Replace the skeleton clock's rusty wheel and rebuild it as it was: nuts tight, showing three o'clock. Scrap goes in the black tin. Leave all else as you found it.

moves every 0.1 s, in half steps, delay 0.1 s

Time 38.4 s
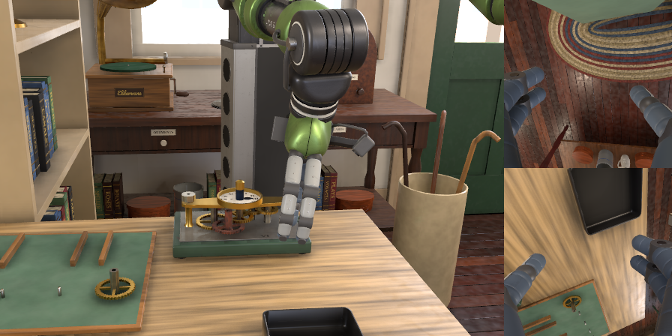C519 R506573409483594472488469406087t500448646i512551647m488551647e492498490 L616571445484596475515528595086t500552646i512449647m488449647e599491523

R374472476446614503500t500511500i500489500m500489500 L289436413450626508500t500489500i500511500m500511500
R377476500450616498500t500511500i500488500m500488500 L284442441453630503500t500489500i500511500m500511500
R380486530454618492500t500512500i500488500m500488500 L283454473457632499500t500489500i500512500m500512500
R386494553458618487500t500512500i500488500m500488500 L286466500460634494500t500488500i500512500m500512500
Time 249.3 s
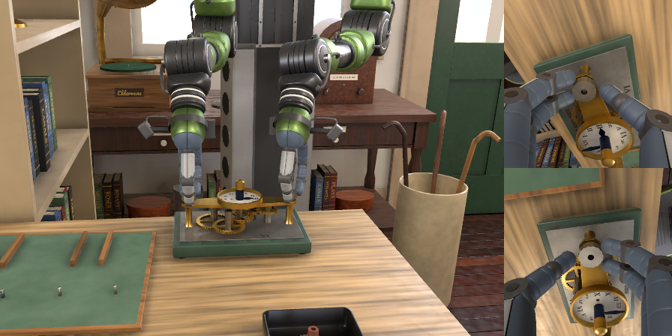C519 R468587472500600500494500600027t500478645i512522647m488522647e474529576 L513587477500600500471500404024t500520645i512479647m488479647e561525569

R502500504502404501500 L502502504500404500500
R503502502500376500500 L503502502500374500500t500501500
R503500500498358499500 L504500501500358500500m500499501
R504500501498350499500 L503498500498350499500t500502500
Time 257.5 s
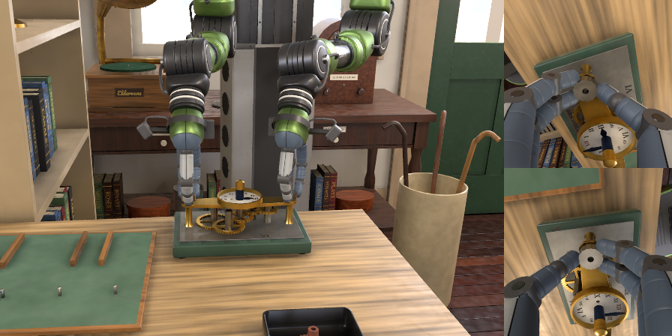C519 R468588472500600500494500600016t500484645i512517646m488517647e474529576 L513588477500600500470500405016t500516645i512483647m488484647e561525569

R505500503500494500500t500506498i500497499m500495498 L503498500499494502500t500495498i500506498m500504499
R505500503500484500500t500501500i500499500m500499500 L503498500499482502500t500499500i500502500m500501500
R505500503500450500500t500499500i500501500m500501500 L504498501502448501500t500501500i500499500m500499500
R507500505500416500500t500498500i500502500m500502500 L504500501502414501500t500503500i500498500m500498500
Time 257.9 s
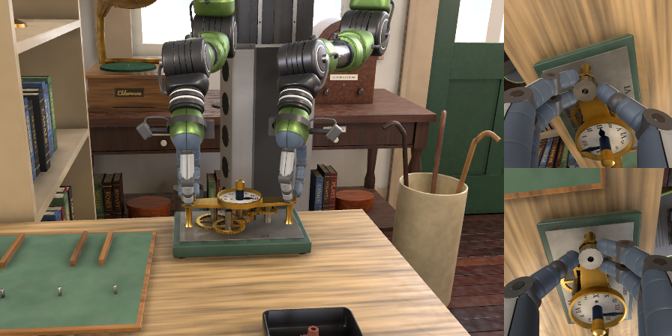C519 R468588472500600500489500599018t500483646i512518647m488518647e474529575 L513588477500600499475499403018t500517645i512482648m488483647e561525569

R505500503500382500500t500497500i500503500m500504500 L504500501502380501500t500504499i500497499m500497499
R503500502500362500500t500497500i500503500 L503502502500360500500t500504500i500496500m500497499
R503500500498350499500i500503500 L502500501498350499500t500502500
R503500500497346498500t500505500i500496500m500495500 L502500501498346499500t500498501i500505500m500504500
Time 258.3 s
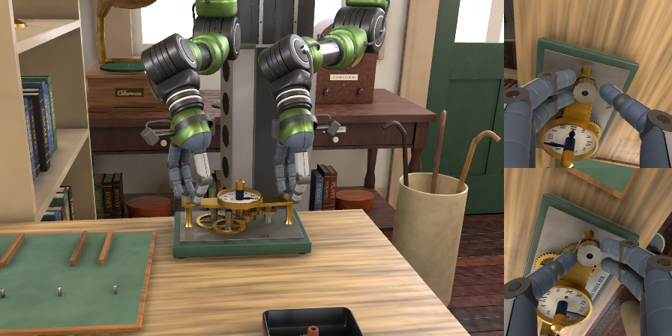C519 R469588473499600502434498575025t500479646i512521647m488521647e475530571 L514588477499600501536501407025t500521645i512479647m488479647e556523566

R502500501497344498500i500495500 L502500501498346499500t500496500m500505500
R502500504500348497500t500506500i500495500m500494500 L503498502500350497500t500495500i500507499m500505500
R502498504500386497500t500506499i500500499m500499499 L505498503500388497500t500495500i500501499m500506500
R503500502501438498500t500504498i500497498m500496498 L505498503500438497500t500499500i500502499m500502499
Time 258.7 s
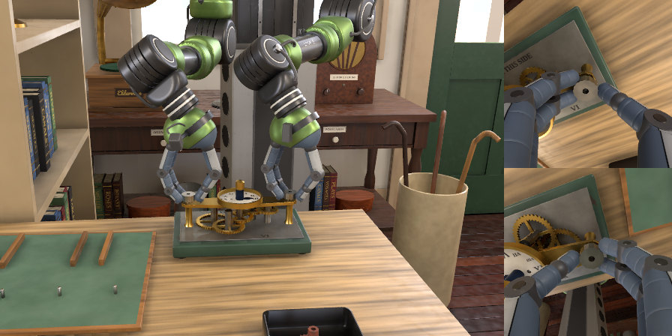C519 R469588473499600499400499501018t500484646i512520647m488518648e472531559 L514588477499600500593501463018t500518646i512483647m488482647e547516555

R503500500500514500500t500506497i500493498m500493497 L502500501501514498500t500497498i500505498m500504498
R501500498502580501500t500508496i500491498m500490497 L500500500502578501500t500494497i500509497m500507497
R501498498502626501500 L500500500502624501500t500493497i500510497m500508497
R501498498500648500500i500493498 L502500501500646500500t500496499i500508498m500504499
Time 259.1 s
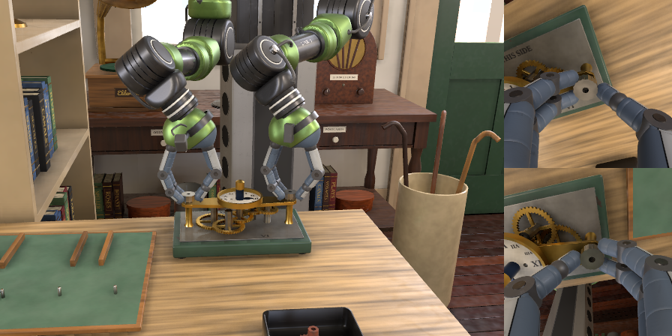C519 R469588472500600500400500507016t500485645i512518647m488518647e472531557 L514588477500600500591501458017t500517645i512482647m488484646e546514553

R500498500499654502500 L502498501498654499500t500495499
R500500500497654500500m500492497 L502498501497654500500t500494498i500508497
R499498502497648500500 L502500501497648500500t500493497i500509497m500505498
R499498502496640499500 L502500501496640502500m500506498
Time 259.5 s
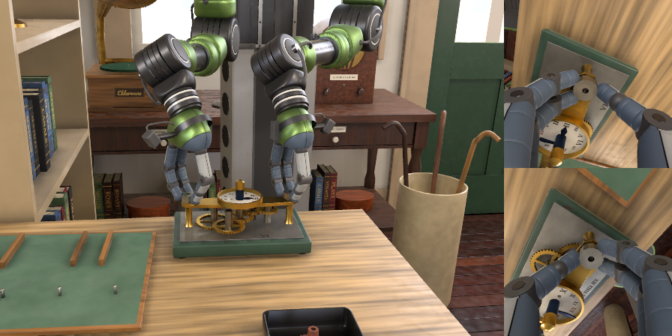C519 R468588472500600502438498579016t500484645i512518647m488517647e474530568 L513588477500600502531502405016t500517645i512483647m488484647e554522564

R502498501494612501500t500505498i500497499m500497499 L500498500494614501500t500497499i500504499m500503499
R502498501494572501500t500501500i500501500m500501500 L503498500496572502500t500500501i500499500m500499500
Rt500499500i500502500m500502500 L503498500496536502500t500502500i500498500m500498500
Rt500498500i500503500m500503500 Lt500503500i500497500m500497500
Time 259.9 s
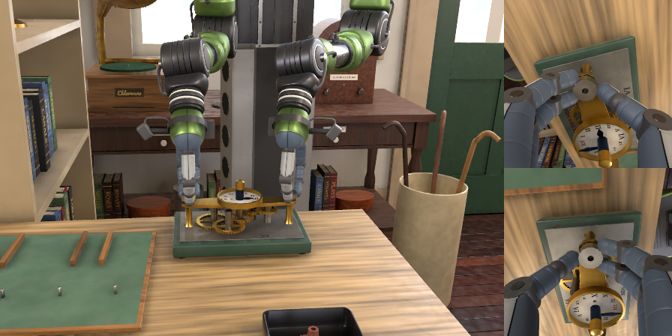C519 R468588472501600500491500600018t500483646i512519647m488518647e474529575 L513588477501600500474500403019t500518645i512481647m488482647e560525569

Rt500497500i500504500m500504500 Lt500504500i500497500m500497500
Li500497500
Rt500497500
Ri500499500 Lm500499500
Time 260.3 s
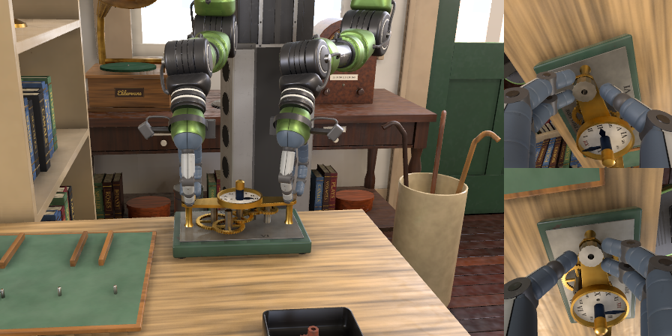C519 R468587472500600500494500600025t500480646i512523647m488521647e474529576 L514587477500600500471499404026t500521645i512478647m488479647e561525569

R500500503502480501500t500498500 L500502503500478500500
R502502504502442501500 L502502504500442500500
R502502504502404501500 L502502504502404501500
R503502502500374500500 L503500502500374500500t500501500
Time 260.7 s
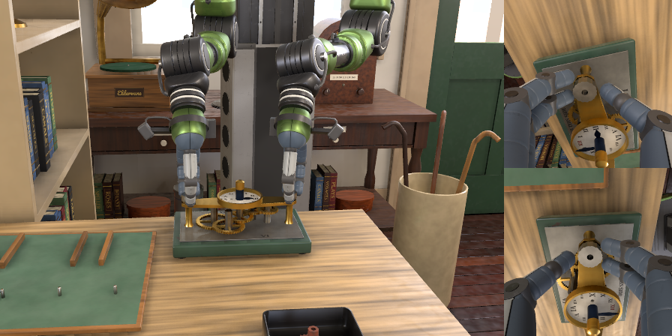C519 R468588472500600501478499598027t500478646i512522647m488522647e474529575 L514588477500600500486500401027t500522645i512478647m488478647e560525569

R504500501498358499500 L503500502500358500500i500501499
R504498501497348498500 L503500500498348499500
R503498500497346498500t500506500i500495500m500495500 L503500500498346499500t500495500i500506499m500506499
R503500502500344497500t500501500 L502500501498344499500t500495500i500505500m500506500
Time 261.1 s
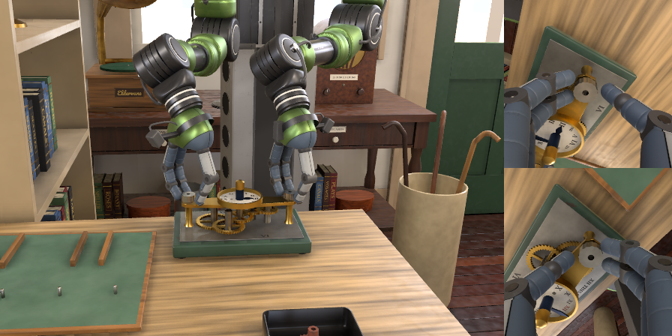C519 R469588472499600501417499556027t500478646i512521647m488522647e474530568 L514588477499600501558501419027t500522645i512479646m488478647e554522563

R502498504500356497500i500498500m500495500 L503498502500356497500t500495500m500506500
R502498504501396498500t500502499i500498499m500499499 L505498503500396497500t500495500i500499500m500499500
R503498502501452498500t500507498i500496498m500497498 L503498502500452497500t500499499i500501499m500502499
R503500500500528500500t500510497i500493498m500495498 L502500501500528500500t500496498i500505498m500505498
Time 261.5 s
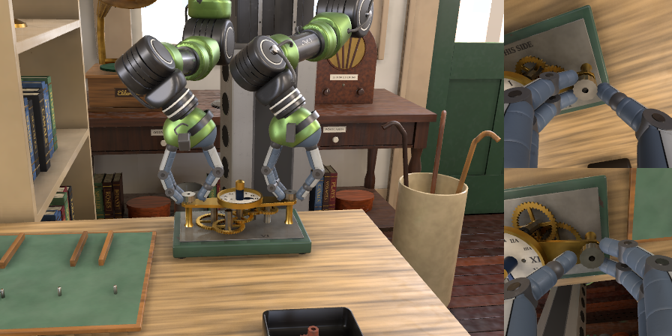C519 R469588473500600499401500488022t500481645i512520647m488518647e472531556 L514588477500600499597500477019t500517646i512481647m488482647e545514552

R503500500502590501500i500492498m500493498 L499500502502590501500t500494497i500509497m500508497
R500500500502632501500 L500500503500630500500t500493498m500507498
R500500500500648500500i500495498m500494498 L502498501498648499500t500494498m500504499
R500500500498654499500i500494498m500494498 L502500501498654499500i500508498m500504499
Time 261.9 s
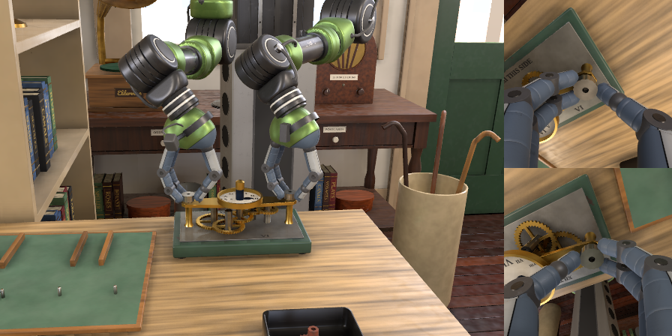C519 R469588472499600501405499531017t500485644i512518647m488518646e473531560 L514588477499600501578501438016t500517645i512482646m488484646e548517556

R500500500497654500500t500506498m500494498 L502500501498654499500t500493498
R500498503497648500500 L502500501497648500500
R500498503496640502500 L502498501496638502500
R502498501494606501500 L502498501496606502500
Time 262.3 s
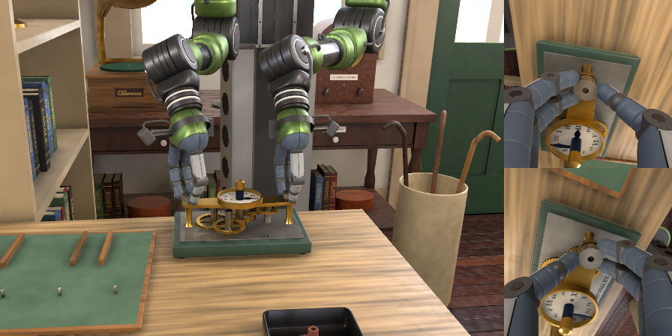C519 R468588472500600502458498591017t500484645i512518646m488517646e475530571 L513588477500600502508502400016t500517645i512482646m488485646e557523566

R502498501494564501500 L503498500496564502500
hold
hold
R502500501499504502500 L503500500499504502500
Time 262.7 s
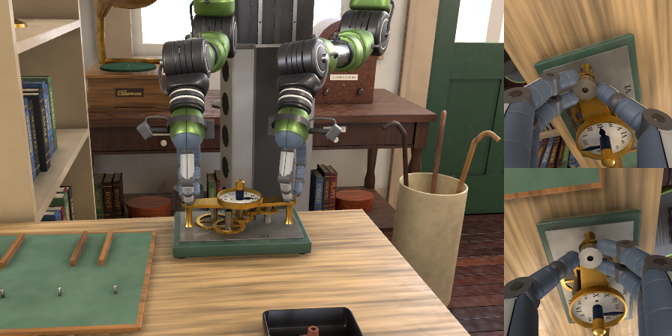C519 R468588472501600500493500600017t500483645i512517646m488516646e474529576 L513588477500600500472500404016t500516645i512482647m488484646e560525569

hold
hold
Rt500505498i500496499m500498499
Ri500497499 L504500501500498500500t500496498i500505498m500503499
L504500501500492500500t500499500i500501500m500501500
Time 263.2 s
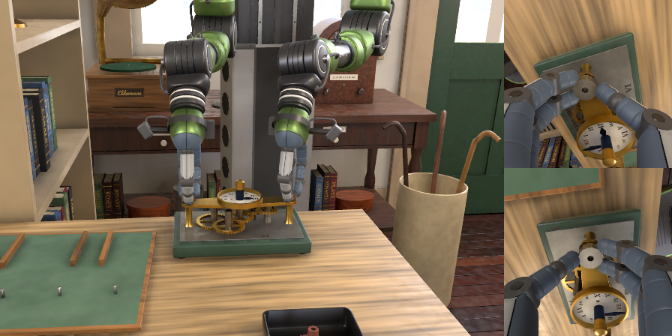C519 R468588472500600500494500600017t500484645i512518646m488517646e474529576 L513588477500600500471500404016t500516645i512482647m488484646e561525569

R503500502 L504500501500478500500t500501500i500499500m500499500
Rt500504499 L504500501500442500500t500502500i500498500m500498500
L506502502500404500500t500503500i500496500m500497500
Rt500505498i500495498 L503502502500372500500t500503500m500497500
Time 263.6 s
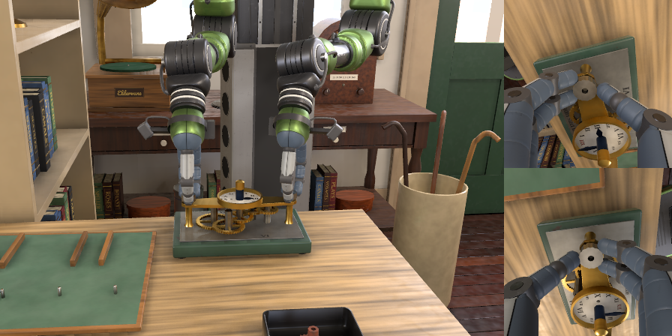C519 R468588472500600500494500600017t500484645i512518647m488517646e474529576 L513587477500600500481500402020t500518645i512481647m488482647e560525569

Rt500506498m500496499 L503502502500356500500i500499500
Rt500507497i500494498 L502498501498348499500t500502500
Rm500495499 L504498501498346499500t500495500i500506500m500506500
L503498502498344499500t500495500
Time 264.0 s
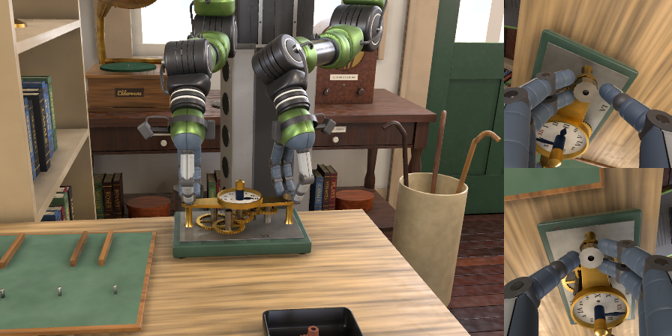C519 R468588472500600500494500600017t500484644i512518646m488517646e474529576 L514588477499600501551502414025t500521645i512478647m488479647e553522563

Rt500506498 L503498502498358499500t500495500i500506500m500506500
L503498502500400497500t500499500i500501499m500502499
L503498502500460497500t500496498i500503498m500504498
L503500500501536498500t500493497i500506497m500507497
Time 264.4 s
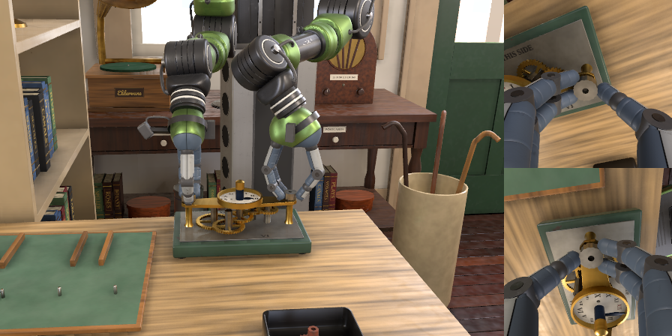C519 R468588472500600500494500600017t500484644i512518646m488517646e474529576 L514588477499600500597501474018t500518646i512482647m488483648e545514552

L500500500500596500500t500492497i500508498
L500500500500634500500t500494498i500507498
L502500501498648499500i500508498
L500500503498654499500t500493497i500510497
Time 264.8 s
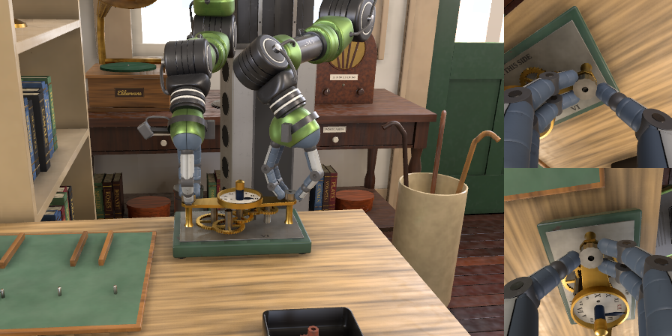C519 R468588472500600500494500600017t500484644i512518646m488517646e474529576 L514588477499600500583501444016t500516645i512481647m488485646e548517556

L502500504497654500500m500503499
L502500504497650500500
Rt500504499i500496499m500498499 L505500503497638500500m500499500
L504500501496602502500
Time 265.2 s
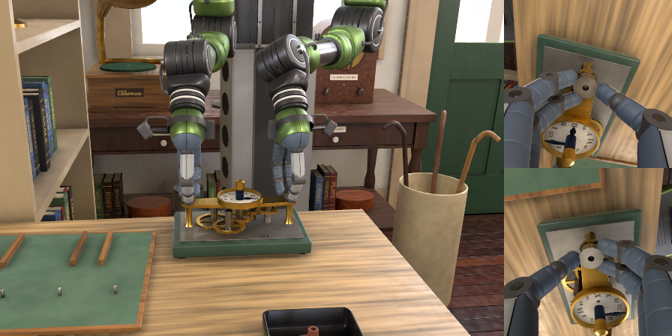C519 R468588472500600500494500600017t500484644i512518646m488517646e473529576 L513588477500600502515502401015t500516645i512481647m488487646e557524566

hold
Rt500505498m500497499 L504500501496526502500m500504499
Rt500506497i500495498m500496499
Rt500507497i500494498
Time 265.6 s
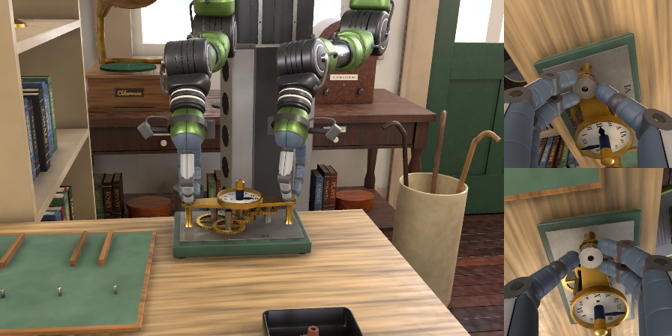C519 R468588472500600500494500600017t500484645i512518646m488517646e473529576 L513587477500600500472500404016t500516644i512482647m488485646e560525569

Rt500504499i500496499m500498500
hold
Rt500502499i500498499 Lt500496499i500505498m500502500
Rt500501500i500499500m500499500 Lt500499500i500501500m500501500
Rt500499500i500501500m500501500 Lt500501500i500499500m500499500
Rt500498500i500503500m500503500 L506502499t500503500i500498500m500497500
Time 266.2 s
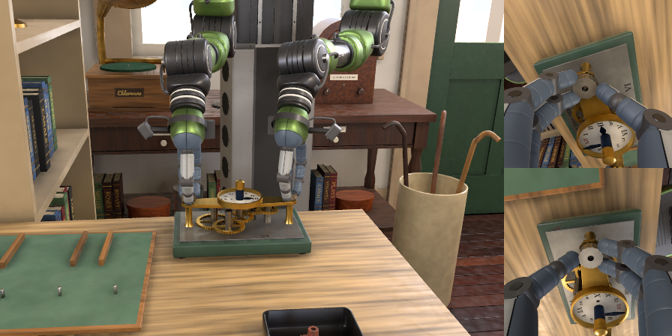C519 R468588472500600500494500600018t500483645i512519647m488517647e473529576 L513587477500600499471499404017t500517645i512480647m488485646e561525569

Rt500496500i500504500m500504500 Lt500504500i500497500m500496500
Rt500493500i500507500m500507500 Lt500507500i500493500m500492500
Rt500493500i500505500 Lt500507500m500491499
Li500497499m500492499
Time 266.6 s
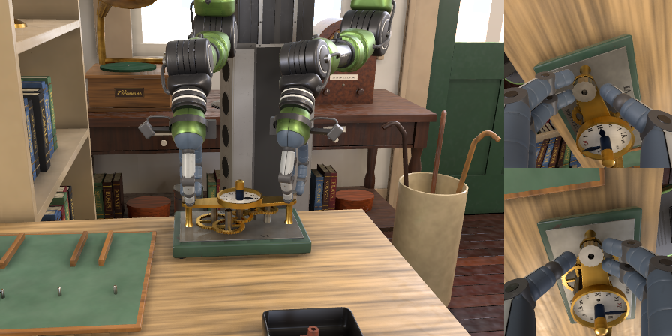C519 R469588472500600500494500600029t500477645i512524647m488523647e474529576 L514587476500600499471499404029t500523645i512476647m488478647e561525569

Rt500497501m500502500 Lt500503501m500497500
hold
R500490503m500501500 L500490503m500501500
R500470503 L502470504m500501500
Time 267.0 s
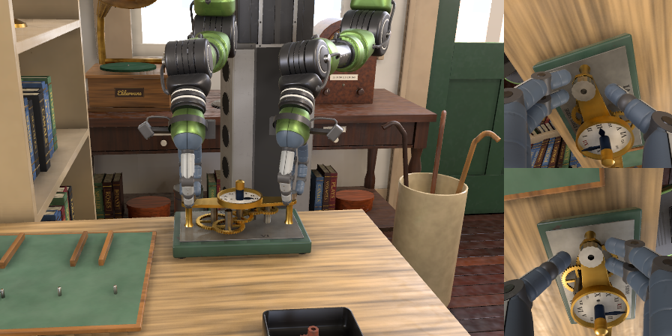C519 R468588472500600500494500600035t500473646i512526647m488525647e474529576 L513587476500600499471499404036t500527646i512474646m488473646e561525569

R500442503 L502442504
R502416504 L502414504
R502394504 L500394503
R500380503 L500382503
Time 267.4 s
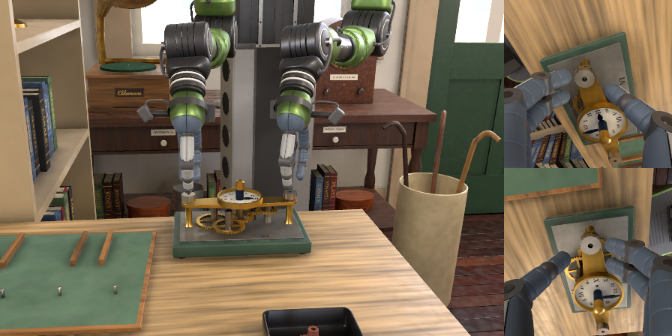C519 R468578472500600499494501600036t500473646i512526647m488526647e474529576 L513578477500600499471499404036t500527646i512474646m488474646e561525569

R490384515 L501392508501494498500
R468406538 L504416518503484500500
R455444556 L507452527502474501500
R456486555 L509484531500472500500
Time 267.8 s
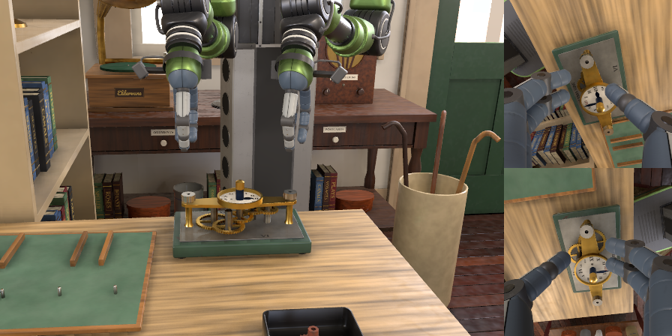C519 R465561474500600499494501600036t500473646i512526647m488526647e474529575 L514562478500600500475500403036t500527646i512474646m488474646e560525568

R470512542 L507504527500476500500
L504510518
R493512510502500501500 L504508508500492500500
hold
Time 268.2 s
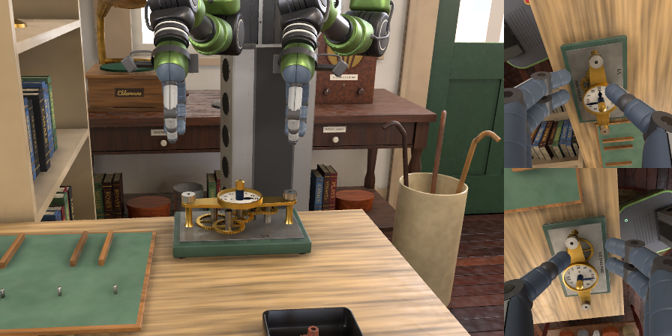C519 R460561481500600499494501600036t500473646i512526647m488526647e477528580 L514561482500600500487500401036t500527646i512474646m488474646e561526571

hold
L500502503
hold
hold
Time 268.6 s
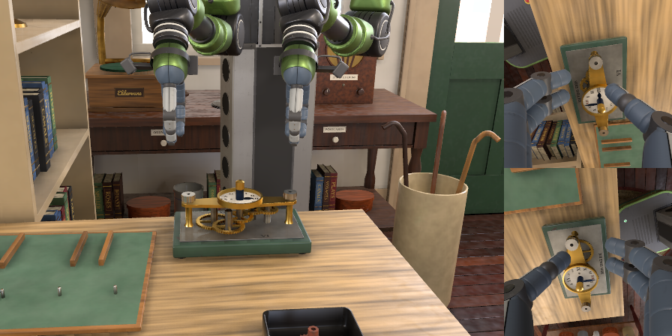C519 R460562480500600500494500600036t500473646i512526647m488526647e477528580 L515562481500600500488500401036t500527646i512474646m488474646e561526571

R502500504
hold
hold
hold
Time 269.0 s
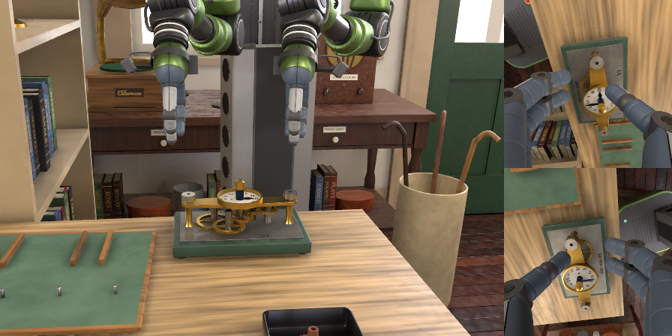C519 R460562481500600500494500600036t500473646i512526647m488526647e477528580 L515562482500600500488500401036t500527646i512474646m488474646e561526571

hold
hold
hold
hold
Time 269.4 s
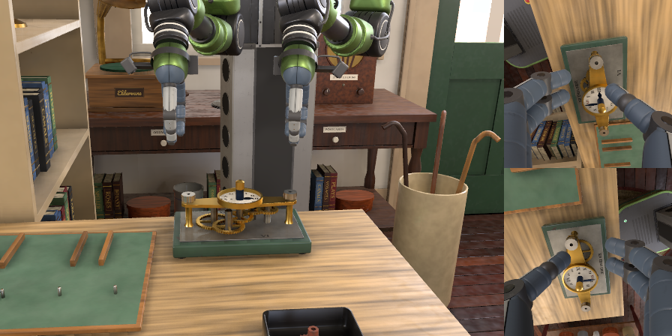C519 R460562481500600500494500600036t500473646i512526647m488526647e477528580 L515562481500600500488500401036t500527646i512474646m488474646e561526571

hold
hold
hold
hold
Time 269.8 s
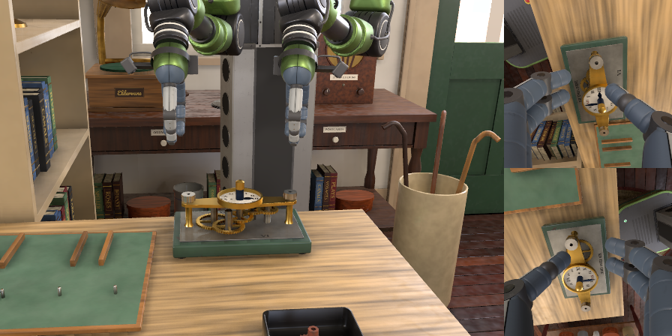C519 R460562481500600500494500600036t500473646i512526647m488526647e477528580 L515562481500600500488500401036t500527646i512474646m488474646e561526571

done
